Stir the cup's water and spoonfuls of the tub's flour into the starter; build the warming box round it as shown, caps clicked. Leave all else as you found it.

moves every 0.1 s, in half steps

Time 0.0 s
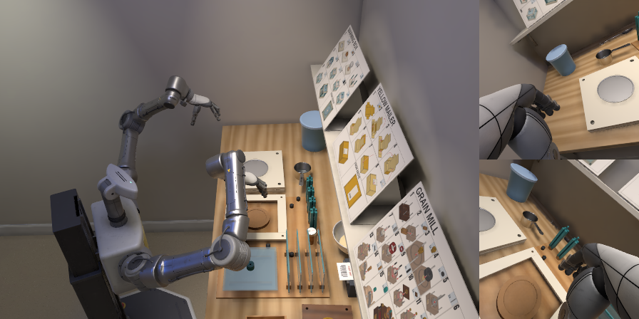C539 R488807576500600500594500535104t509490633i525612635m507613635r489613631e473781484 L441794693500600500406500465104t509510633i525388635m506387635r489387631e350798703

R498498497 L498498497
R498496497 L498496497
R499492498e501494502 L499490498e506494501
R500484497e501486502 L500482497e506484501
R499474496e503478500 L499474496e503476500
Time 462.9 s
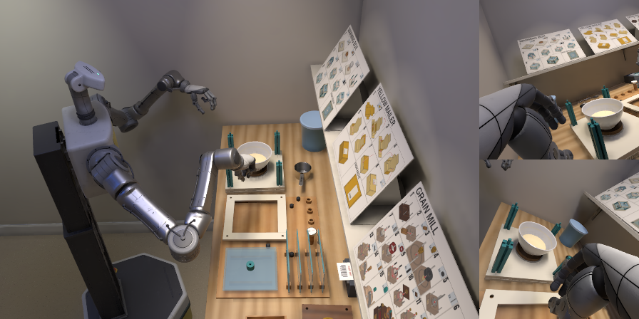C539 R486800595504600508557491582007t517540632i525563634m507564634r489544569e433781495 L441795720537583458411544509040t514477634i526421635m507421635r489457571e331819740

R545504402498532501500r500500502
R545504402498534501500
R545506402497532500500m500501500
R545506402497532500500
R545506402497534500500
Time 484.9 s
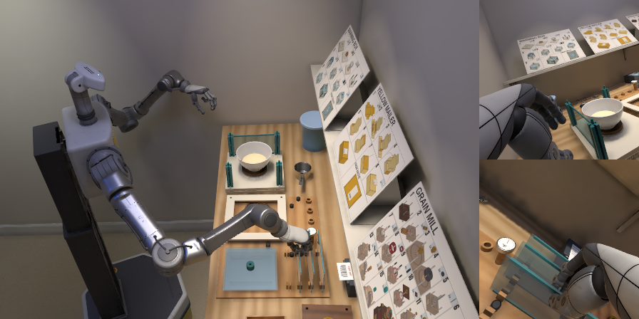C539 R533825519505600500600495497000t517543634i525558635m506558635r489543567e422786487 L441795720537583458411544509040t514477634i526421635m507421635r489457571e331819740

Rt501515494r500500497
R497486500t501515494r500501497
R497470500t501515494r500501497
R497450502t501515495r500501497
R496434501t501515495r500501498
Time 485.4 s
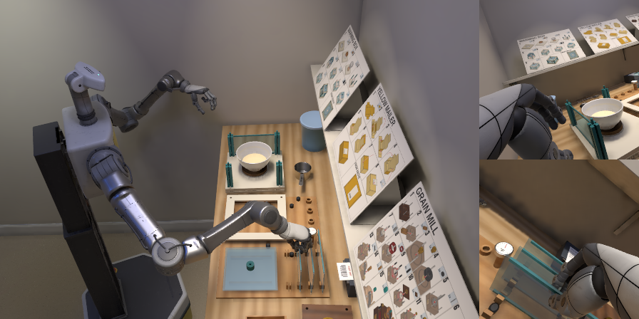C539 R533819519505600500600495497000t517543634i525558635m506558635r489545562e423784486 L441795720537583458411544509040t514477634i526421635m507421635r489457571e331819740

R497418500t501515495
R497404502t501516494r500502499
R496398518t501516494
R494408545t501516494
R492426572t501515494
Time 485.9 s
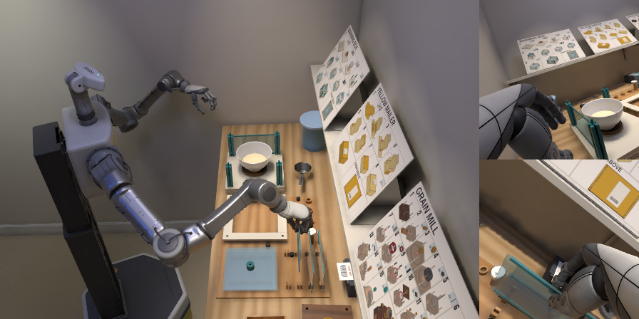C539 R532795523506600500600494497000t517543634i525558635m506558635r489547560e428773486 L441795720537583458411544509040t514477634i526421635m507421635r489457571e331819740

R491448593t501515494e544486537
R490464601t500515494m500493497
R490474604t500515494
R489480607t500515494
R489480607t500515495
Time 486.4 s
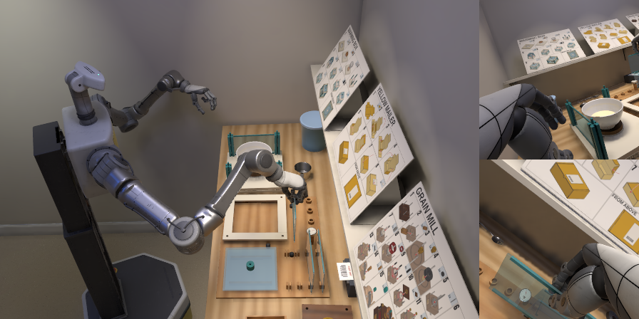C539 R531786550505600500600495497000t517543634i525558635m507558635r489547560e440772498 L441795720537583458411544509040t514477634i526421635m507421635r489457571e331819740

R489482607t500515495
R489484607t500515495
R489484607t500516494
R489486607t500515494
R489486607t500515494
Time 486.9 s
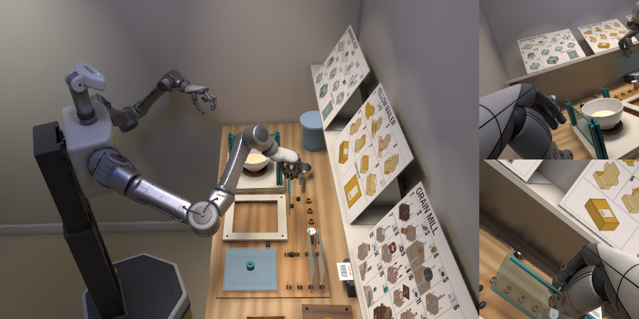C539 R529783577505600500600495497000t517543634i525558635m507558635r489547560e452774518 L441795720537583458411544509040t514477634i526421635m507421635r489457571e331819740

R491486606t500515494
R491488606t500515494e534490585
R489488607t500515494
R488488605t500515494
R490488604t500515494
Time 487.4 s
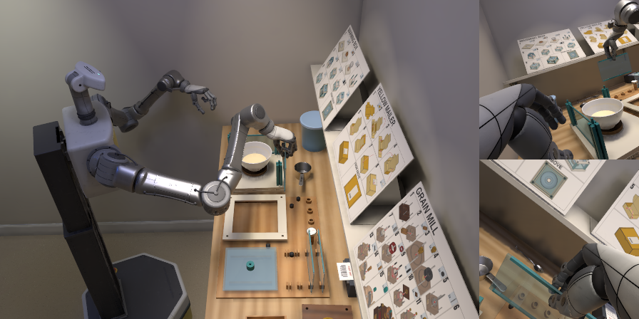C539 R527780607505600500600495497000t517543634i525558635m507558635r489547560e461772541 L441795720537583458411544509040t514477634i526421635m507421635r489457571e331819740

R490490604t500515494
R490490604t500515494
R489492607t500515494e507476593
R489492607t500515495
R490494604t500515495
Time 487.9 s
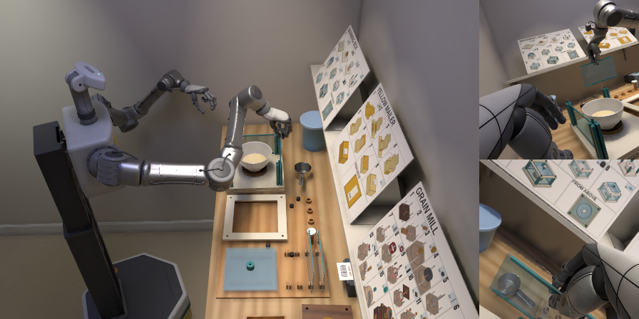C539 R525778639505600499600495497000t517543634i525558635m507558635r489547560e463767567 L441795721537583458411544509040t514477634i526421635m507421635r489457571e331819740

R490500601502498499500t500515495
R492512590t500515494
R494524573t500515494
R495528549t500515494
R495526526t500515494
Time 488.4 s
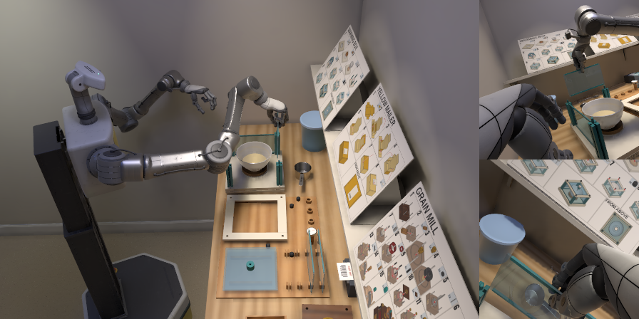C539 R523783663505600499600495497000t517543634i525558635m507558635r489547560e460765587 L441796721537583458411544509040t514477634i526421635m507421635r489457571e331819740

R497518510t500515494
R498508501t500515494
Rt500515494
Rt500515494
Rt500515494
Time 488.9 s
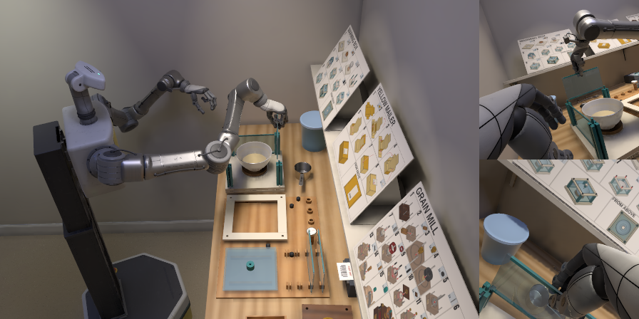C539 R523786664505600500600495497000t517543634i525558635m507558635r489547560e459766588 L441795721537583458411544509040t514477634i526421635m507421635r489457571e331819740

Rt500515494
Rt500515494
R498496491t499515494
Rt499515495
R498498494t499515495
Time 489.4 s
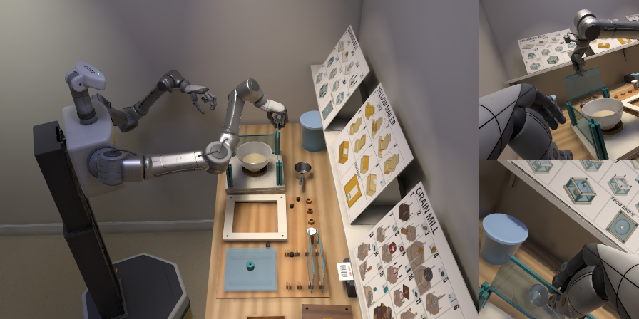C539 R524785664505600500600495497000t517543634i525558635m507558635r489547560e459767588 L441795721537583458411544509040t514477634i526421635m507421635r489457571e331819740

Rt499515494
Rt499515494
Rt499515494
R498502497499498498500t499515494
R498510497499496496500t499515494
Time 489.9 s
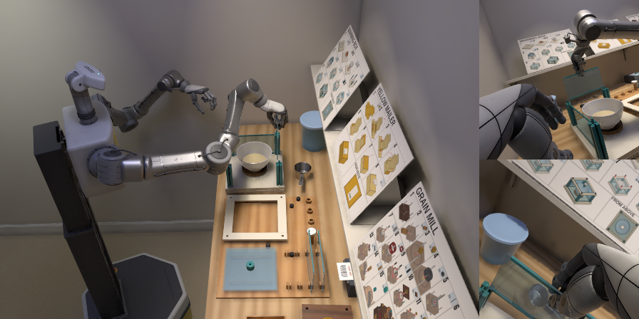C539 R523786664506600499600494498000t517543634i525558635m507558635r489547560e459767587 L441795721537583458411544509040t514477634i526421635m507421635r489457571e331819740

R498512497499496496500t499515494
R498510497t499515494
R499508498502498499500t499515495
R499508498t499515495
R498508497t499515495m499493496
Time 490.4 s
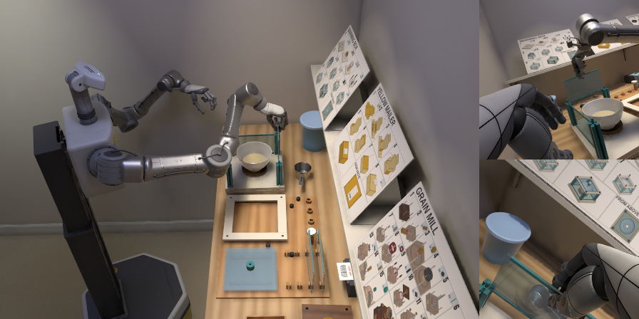C539 R524789664508600500600492500000t517542634i525558635m507558635r489547560e459770586 L441795721537583458411544509040t514477634i526421635m507421635r489457571e331819740

R498508497t499515494
R498506497t499515494
Rt499515494
Rt499515494
Rt499515495
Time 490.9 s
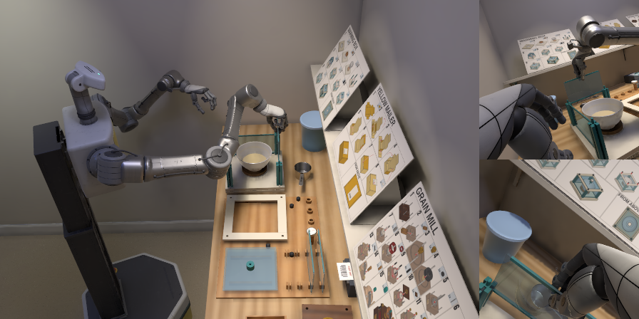C539 R524791664508600500600492500000t517543634i525558635m507557635r489547560e459771586 L441795721537583458411544509040t514477634i526421635m507421635r489457571e331819740

Rt499515495
R499508496t499515495e500498497
R499524496t499515494
R499538496t499515494
R498548497500500500500t499515494
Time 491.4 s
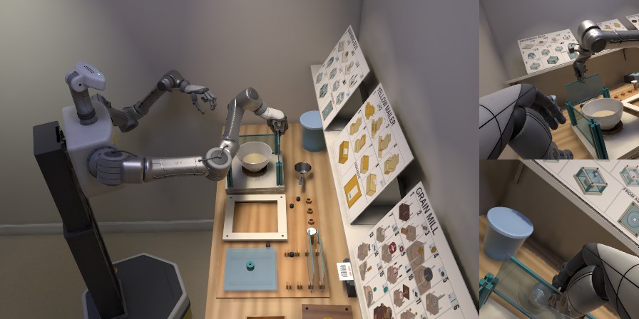C539 R524796664508600500600492500000t517543634i525558635m507558635r489547560e459773585 L441795721537583458411544509040t514477634i526421635m507421635r489457571e331819740

R498552497t499515494
R498552497t499515494
R498550497t499515494
R498552497t499515495
R498546497t499515495
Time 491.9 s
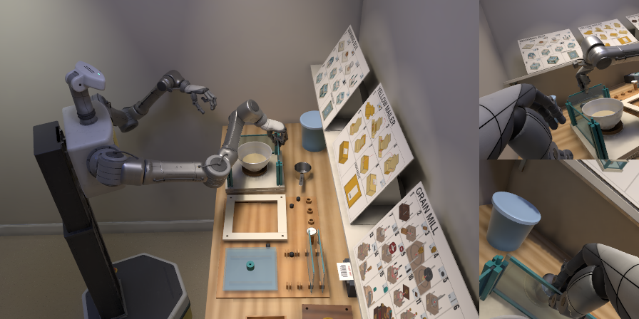C539 R524811664508600500600492500000t517543634i525558635m507557635r489547560e457781584 L441795721537583458411544509040t514477634i526421635m507421635r489457571e331819740

R498540497t498515495
R498528497t498515494
R498518497t498515494m500493497
R498508497t498515494
R498502497t498514495i499493497m500494497
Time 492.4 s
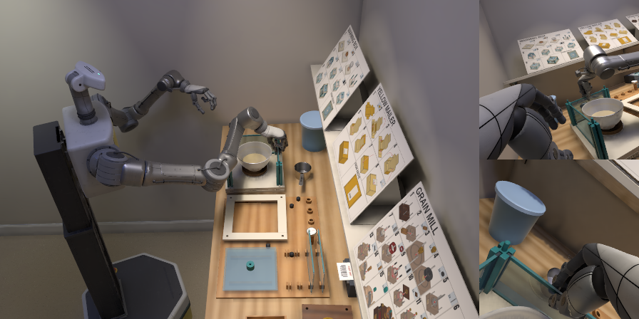C539 R523819664508600499600492500000t517543634i525558635m507558635r489547560e455785584 L441795721537583458411544509040t514477634i526421635m507421635r489457571e331819740

Rt499506498i499497499m499497499e502492503
R500500497t500499500i499500500m499500500
Ri500501500m499501500
Rt500499500i500501500
Ri500501500m500501500
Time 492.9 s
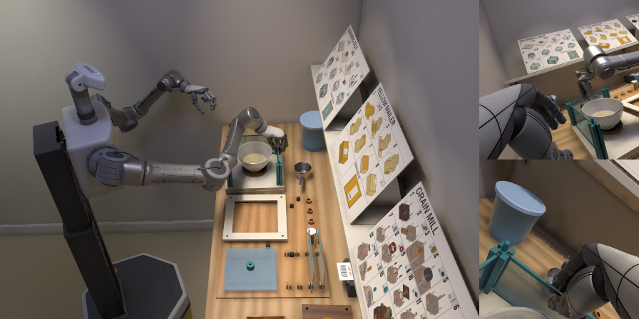C539 R524819664508600500600492500002t517541634i525559635m506559635r489547560e456784584 L441795721537583458411544509040t514477634i526421635m507421635r489457571e331819740

Rt500499500i500502500m500502500
Rt499495500i500505500m500506500r500499502
Rt499494500i500505500r500498505
Rt499496500r500497507
Rt500499500i500502500r500498507
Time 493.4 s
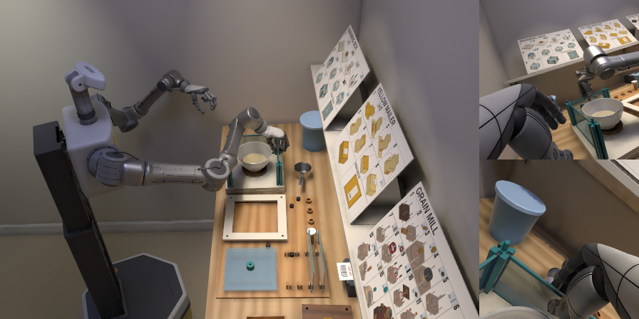C539 R524819664508600500600492500013t516535634i525565635m506565635r489545565e456784584 L441795721537583458411544509040t514477634i526421635m507421635r489457571e331819740

Rr500499506
Rm500501500
hold
Rr500500501
R498496497
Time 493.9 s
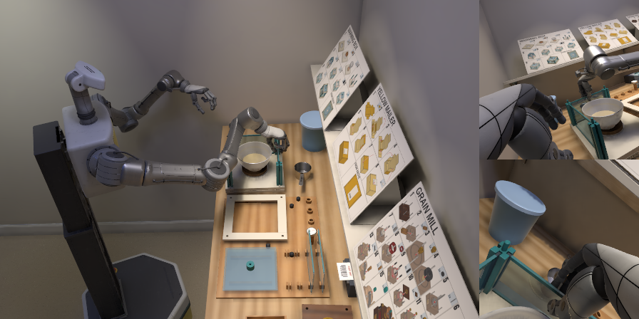C539 R524819664508600500600492500014t516536634i525566635m506566635r489543571e456784584 L441795721537583458411544509040t514477634i526421635m507421635r489457571e331819740

R498484497
R498468497t500499500i500501500m500501500
R499450488t500498500i500502500m500502500
R500434477
R506434449
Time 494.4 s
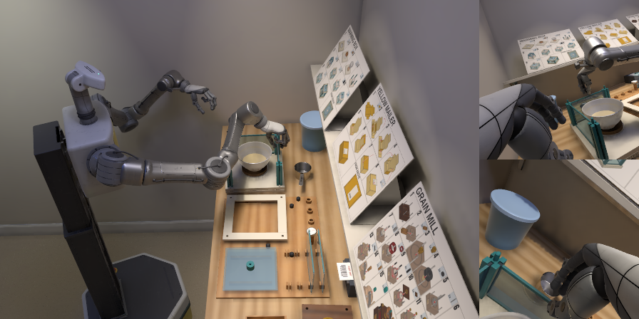C539 R524809662508600500600492500017t516534634i525567635m506567635r489543571e457781582 L441795721537583458411544509040t514477634i526421635m507421635r489457571e331819740

R510450421
R512468402500502503500e514494423
R515482395e511498416
R515492392e505504415
R513496393e498506413
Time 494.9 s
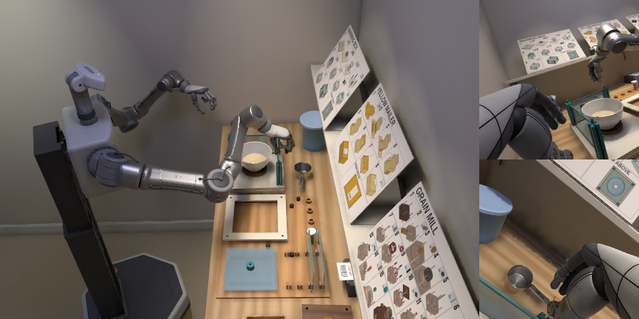C539 R527801640508600500600492500018t516534634i525568635m506568635r489543571e460780560 L441795720537583458411544509040t514477634i526421635m507421635r489457571e331819740

R513496393
R512498395
R512500395500502503500
R513500393
R513500393e481494421
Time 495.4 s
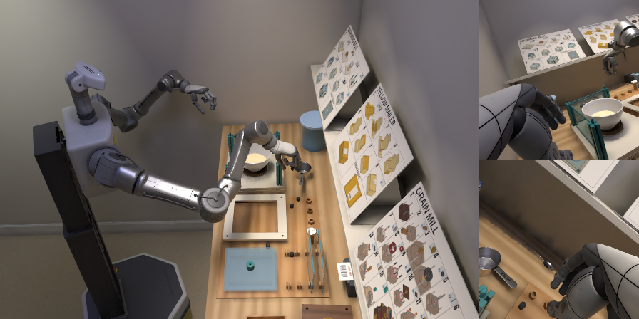C539 R531801608507600500600493499018t516534634i525568635m506568635r489543571e457781537 L441795721537583458411544509040t514477634i526421635m507421635r489457571e331819740

R513500393e480488422
R513500396
R513500396
R512502395500502500500
R512502395
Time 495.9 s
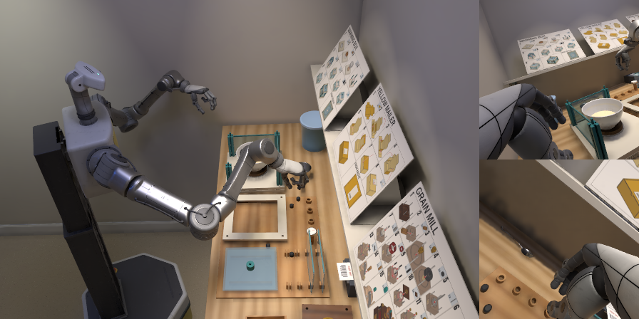C539 R535802580507600500600493499018t516534634i525568635m506568635r489543571e449779515 L441795720537583458411544509040t514477634i526421635m507421635r489457571e331819740

R513502396
R513502396
R511504397
R511506397501502502500e470480452
R513506396
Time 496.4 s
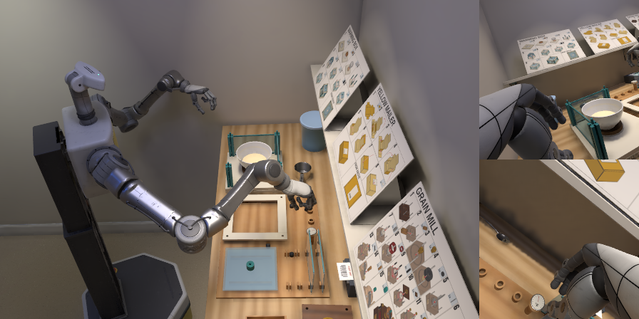C539 R539803551506600500600494498018t516534634i525568635m506568635r489543571e440775500 L441795720537583458411544509040t514477634i526421635m507421635r489457571e331819740

R513506396
R510512399
R509520401
R509526417
R506534437498502501500
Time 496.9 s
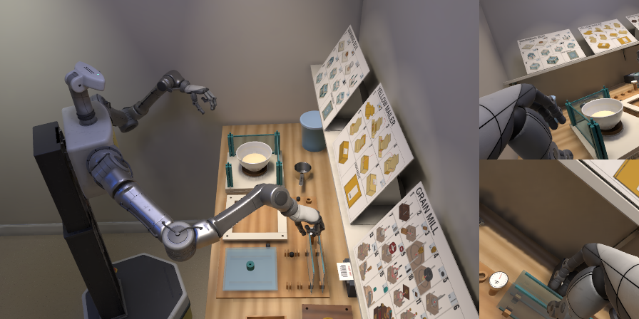C539 R542808525505600500600495498018t516534634i525568635m506568635r489543571e432772490 L441795720537583458411544509040t514477634i526421635m507421635r489457571e331819740

R504532456
R500526474
R499514488
R498504497
hold
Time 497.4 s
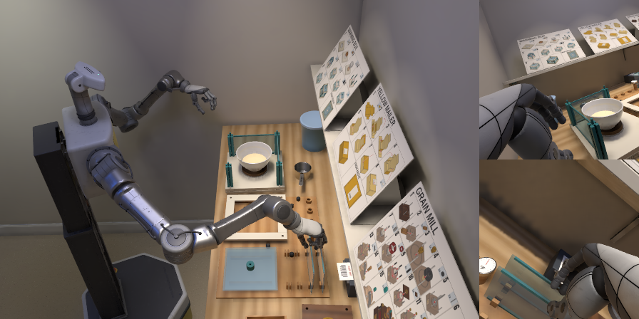C539 R543815517505600500600495497018t516534634i525568635m506568635r489543571e431774490 L441795720537583458411544509040t514477634i526421635m507421635r489457571e331819740

hold
hold
hold
R497496502
R496496505
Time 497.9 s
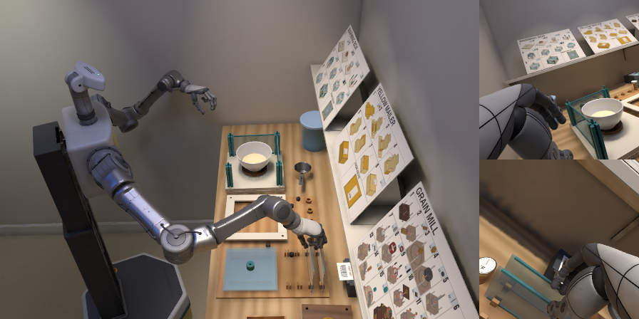C539 R543815518505600500600495497018t516534634i525568635m506568635r489543571e431774490 L441795720537583458411544509040t514477634i526421635m507421635r489457571e331819740

R496496505
hold
hold
R498510507
R500524513
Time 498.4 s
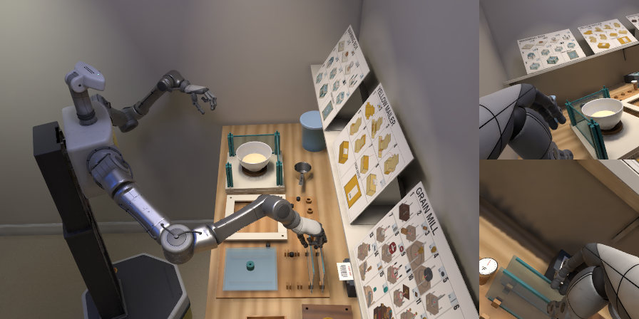C539 R543815519505600500600495497018t516534634i525568635m506568635r489543571e431775490 L441795720537583458411544509040t514477634i526421635m507421635r489457571e331819740

R499530511
R498530507
R497528502
R497522500
R497512500
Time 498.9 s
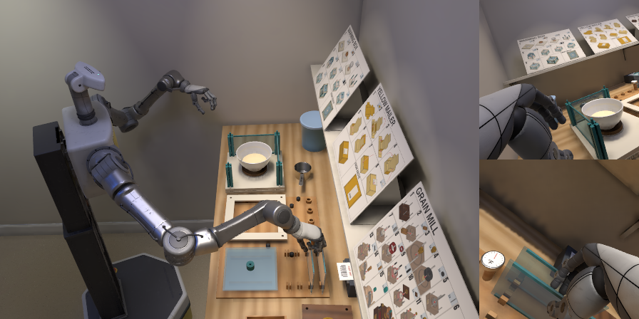C539 R543823520505600500600495497017t516534634i525568635m506567635r489543571e431779492 L441795720537583458411544509040t514477634i526421635m507421635r489457571e331819740

hold
hold
Rt500501500i500498500m501499500
Rt501505500i500495500m501496500
hold
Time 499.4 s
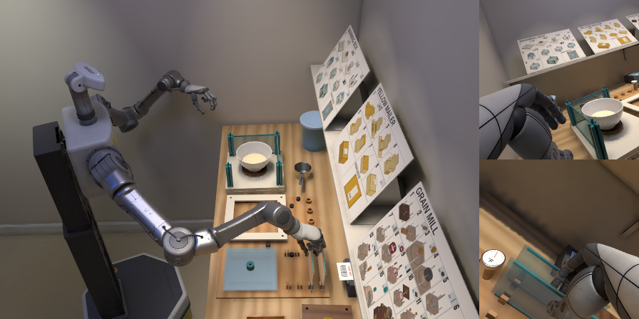C539 R543824520505600500600495497014t516535634i525566635m507565635r489543571e431780492 L441795720537583458411544509040t514477634i526421635m507421635r489457571e331819740

R497498500i500495500m500496500
Rt501504500i500495500m500496500
Ri500495500m500496500
Rt501503500i500494500m500495500
Rt501504500i500495500m500495500
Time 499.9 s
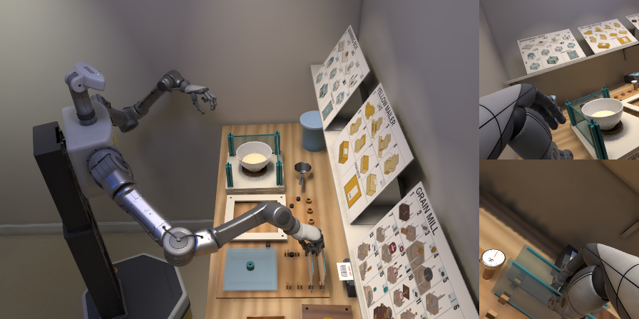C539 R543824520505600500600495497002t517540634i526559636m507559635r489543571e431780492 L441795720537583458411544509040t514477634i526421635m507421635r489457571e331819740

Rt500502499i500498499m499499499
Rt501509497i499496498m499498498r500500498
Rt502516494i498494497m499496497r500500497
Rt502517494i498492497m500494497r500500497
Rt501516494i498491496m500493497r500500497
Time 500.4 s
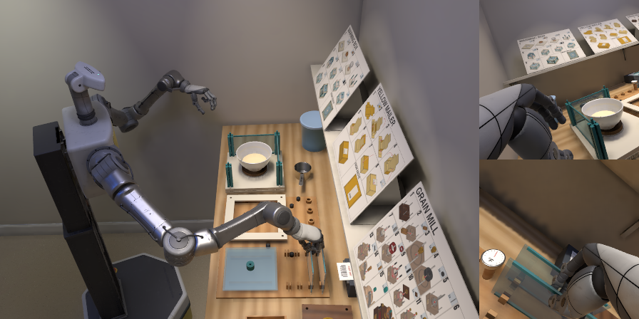C539 R543824520505600500600495497000t517542634i526558636m507558635r489544569e431780492 L441795720537583458411544509040t514477634i526421635m507421635r489457571e331819740

Rt501516494r500500497
Rt501516494r500500497
Rt501516494r500500497
Rt501516494r500501497
R498492501t501516494r500501497
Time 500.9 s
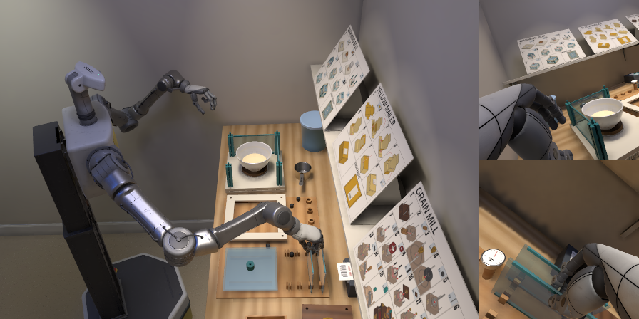C539 R543824520505600500600495497000t517542634i526557635m507557635r489544564e431780492 L441795720537583458411544509040t514477634i526421635m507421635r489457571e331819740

R498478501t501516494r500501497
R496460501t501516494r500501498
R496440501t501516494
R496424501t501516494r500502499e510460497
R497408502500498500500t501516494
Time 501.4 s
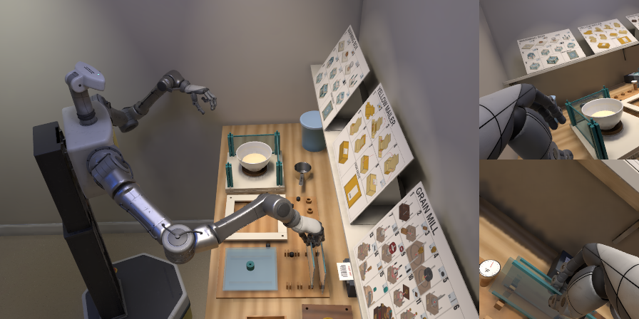C539 R543813520505600500600495497000t517542634i526557635m507558635r489546561e432774490 L441795720537583458411544509040t514477634i526421635m507421635r489457571e331819740

R496398505500494500500t501516494
R489406521500482500500t501516494
R479424542500470500500t501516494
R469444565500464500500t501516494
R464458581502462499500t501516494
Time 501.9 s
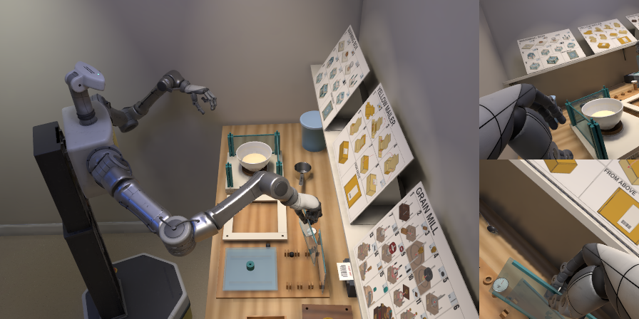C539 R541792527505600500599495513000t517542634i526557635m507558635r489547560e433763489 L441795720537583458411544509040t514477634i526421635m507421635r489457571e331819740

R458470593500464500500t501516494
R455478598501466502500t501516494
R455484601501466502500t501516494
R456486603501466502500t501516494
R454488604501468502500t501516494
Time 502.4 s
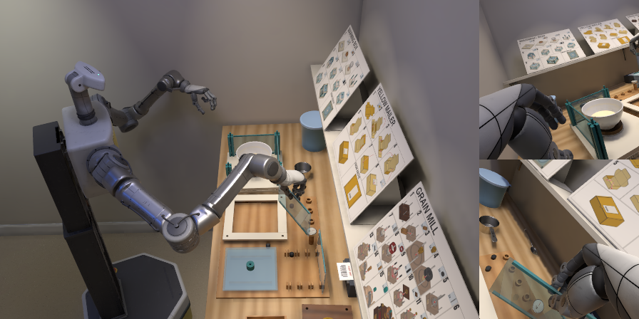C539 R529786555505600502588495547000t517542634i526557635m507558635r489547560e436763492 L441795720537583458411544509040t514477634i526421635m507421635r489457571e331819740

R454488604503466500500t501516494
R455488601503466500500t501516494
R455488601501468502500t501516494e534502540
R453488602500468500500t501516494
R453488602500466500500t501516494
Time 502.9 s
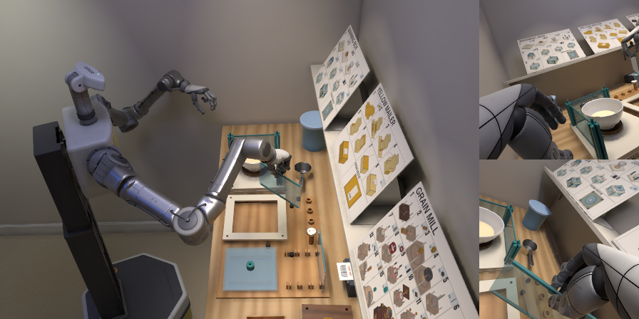C539 R517783583504600503570495572000t517542634i526557635m507558635r489547560e443765501 L441795720537583458411544509040t514477634i526421635m507421635r489457571e331819740

R455488601501466502500t501516494
R455486601501468502500t501516494
R455486601503468500500t501516494
R456488600503468500500t501516494
R456490600500466500500t501516494
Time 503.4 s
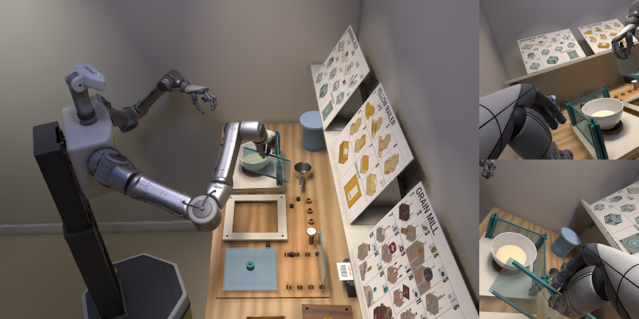C539 R506780611502600505544495590000t517542634i526557635m507558635r489547560e453767517 L441795720537583458411544509040t514477634i526421635m507421635r489457571e331819740

R455494598500466500500t501516494
R459500590502464499500t501516494
R463508577503464500500t501516494
R473516554501468502500t501516494
R483520534500474500500t501516494
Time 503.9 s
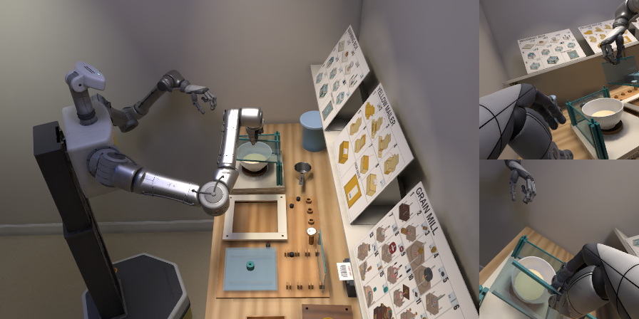C539 R496782634501600505513495599000t517542634i526557635m507558635r489547560e460768534 L441795721537583458411544509040t514477634i526421635m507421635r489457571e331819740

R489516516502480499500t501516494
R494512505502488499500t501516494
R497506500501494502500t501516494
Rt501516494
Rt501516494
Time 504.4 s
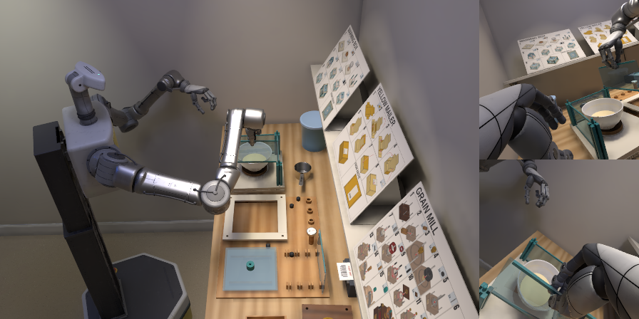C539 R495786637500600505502495600000t517542634i526557635m507558635r489547560e460770537 L441795721537583458411544509040t514477634i526421635m507421635r489457571e331819740

Rt501516494
Rt501516494
Rt501516494
R499498496t501516494
R498498494t501516494
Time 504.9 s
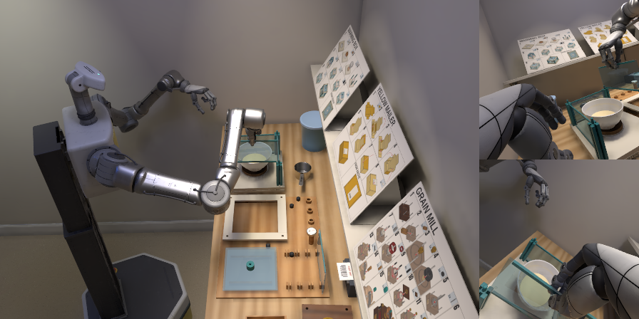C539 R495785636500600505502495600000t517542634i526557635m507558635r489547560e460770537 L441795721537583458411544509040t514477634i526421635m507421635r489457571e331819740

Rt501516494
R498498497t501516494
Rt501516494
Rt501516494
R499500498500502497500t501516494
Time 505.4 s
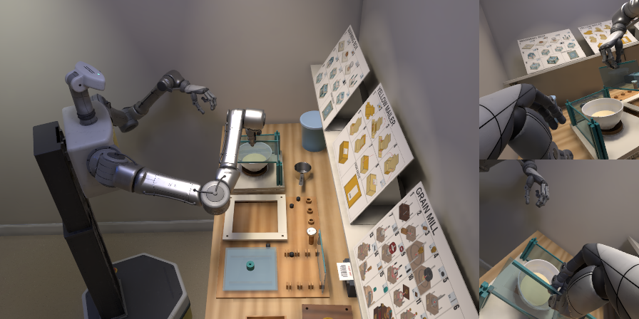C539 R495786636500600505502495600000t517542634i526557635m507558635r489547560e460770537 L441795721537583458411544509040t514477634i526421635m507421635r489457571e331819740

R499506498502504493500t501516494
R499510496503504490500t501516494
R498510494502502493500t501516494
R498508497502502496500t501516494
R499508498t501516494
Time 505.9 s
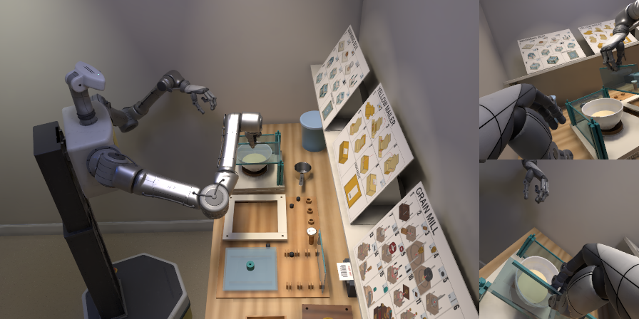C539 R495788636506600507505493600000t517542634i526557635m507558635r489547560e459773534 L441795720537583458411544509040t514477634i526421635m507421635r489457571e331819740

R499510498t501516494
R498510497t501516494
R498508497t501516494
Rt501516494
Rt501516494
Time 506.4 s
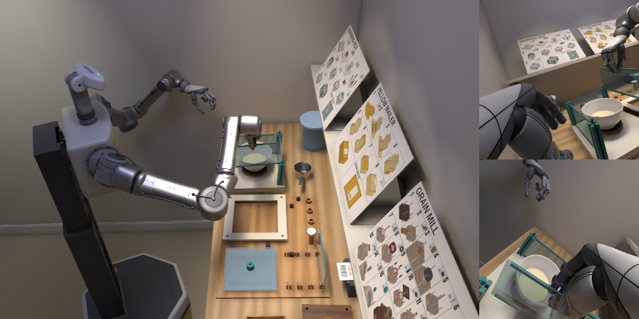C539 R495790636506600507505493600000t517542634i526557635m507558635r489547560e458774534 L441795721537583458411544509040t514477634i526421635m507421635r489457571e331819740

Rt501516494
Rt501516494
R500496497t501516494i497491497
R500488497t501516494
R500482497t501516494
